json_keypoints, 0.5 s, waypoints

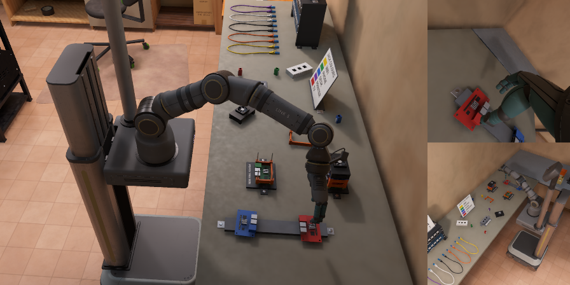R 557 -280 99, -2 0 -100, -2 -100 0, 60, tips 13 0 105, 18 73 105, 4 71 105. Base. Camera 305 -948 1000, -4 71 -70, 100 6 1
{"arm": {"points": [559.4, -280.5, 218.6, 557.3, -240.4, 98.7, 556.0, -320.1, 98.5], "thumb": [12.7, -0.1, 104.8], "index": [17.8, 73.4, 105.5], "middle": [3.8, 71.1, 105.3]}, "base": [0.0, 0.0, 0.000]}

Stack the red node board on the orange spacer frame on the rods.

{"arm": {"points": [562.3, -278.8, 180.9, 562.5, -254.4, 61.0, 561.8, -302.6, 60.9], "thumb": [12.7, 19.2, 104.8], "index": [17.8, 58.5, 105.6], "middle": [3.8, 58.2, 105.4]}, "base": [0.0, 0.1, 0.000]}
